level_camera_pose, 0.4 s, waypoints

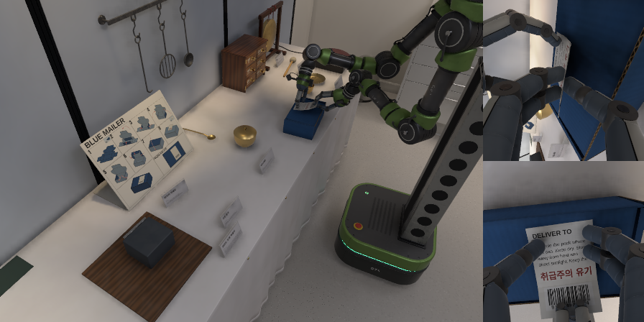R 292 903 1425, -2 100 3, 41 -1 91, 40, tips 0 -29 146, 12 28 146, -12 28 146. L 370 890 1394, -83 47 30, 44 88 -15, 0, tips 0 7 144, 12 -6 145, -12 -8 145. Base. Camera 1006, 1 67 74, 100 -1 0
R573726606498600503541499591040t500500500i500500500m500500500 L592722598417547530544588485000t500500500i500500500m500500500 B500500500

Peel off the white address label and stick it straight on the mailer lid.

R573728606497600502541499591040i500501500 L593722598t500495498i500506497m500505498
